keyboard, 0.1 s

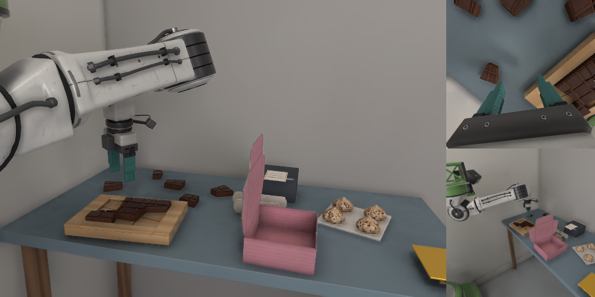R -270 323 918, -2 100 8, 71 7 -70, 67. Camera 402, 1 26 97, 100 -3 0

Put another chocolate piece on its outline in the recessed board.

> a8 f2 w12 i1 q8 l1
